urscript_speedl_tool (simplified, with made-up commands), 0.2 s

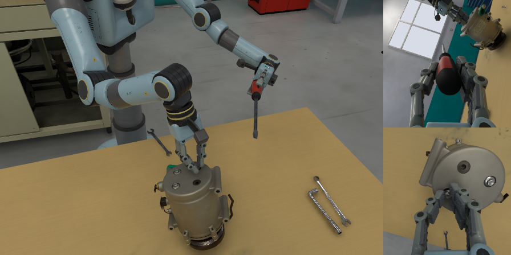R 18 590 538, 24 96 -16, -86 13 -50, 9. L 217 571 853, -36 -14 -92, -27 96 -4, 30. Camera 824, 1 65 76, 100 -1 0

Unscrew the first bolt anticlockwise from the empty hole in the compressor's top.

right: speedl(in_tool([0.000, -0.001, -0.005, -0.01, -0.02, -0.12]), a=5)
right: rq_move(202)
left: speedl(in_tool([0.000, 0.000, 0.000, 0.00, 0.00, 0.00]), a=5)
left: rq_move(253)
